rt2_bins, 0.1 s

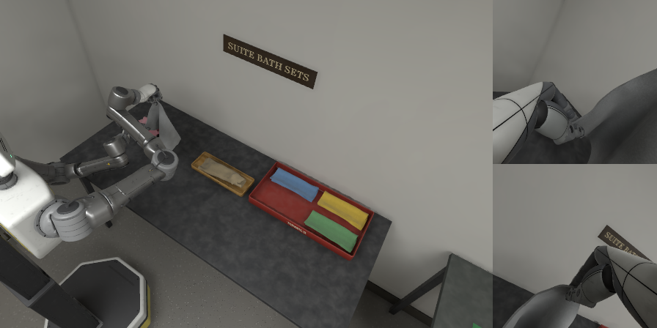R 750 31 421, 44 -3 -90, 89 -13 44, 0, tips 17 39 136, 18 56 136, 7 48 68, -11 47 60. L 710 107 234, 85 -34 -41, -40 -92 -7, 0, tips 17 -39 135, 18 -55 136, 7 -48 68, -11 -46 60. Base. Camera -66 -941 1433, 56 31 -77, 54 -84 6

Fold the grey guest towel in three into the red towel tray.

0 127 124 128 127 128 130 255 128 128 128 128 128 128 128 128 128 128 128 128 127 131 131 134 132 119 255 128 128 128 128 128 128 128 128 128 128 128 128 128 128 128
